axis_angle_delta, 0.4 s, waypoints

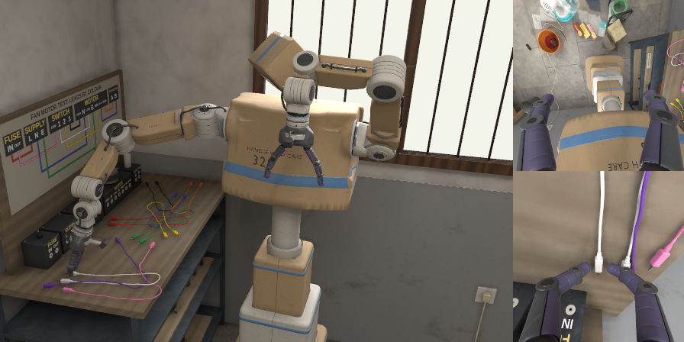R 313 -647 25, 8 -28 -96, 96 27 0, 22, tips 0 -19 146, 0 20 147. L 276 69 452, 0 0 -100, 0 -100 0, 126, tips 0 75 146, 0 -74 147. Base. Camera 1493 312 981, -89 -25 -38, -29 96 3

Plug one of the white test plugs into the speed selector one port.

right position: 0.0 0.1 -1.0; rotation: 0.08 -0.92 0.39 0.2; gripper: 0.0; thumb: 0.0 1.0 0.0; index: 0.0 -0.9 0.0
left position: -0.1 0.1 0.0; rotation: -0.72 -0.69 0.06 0.1
base: 0.0 0.0 0.0
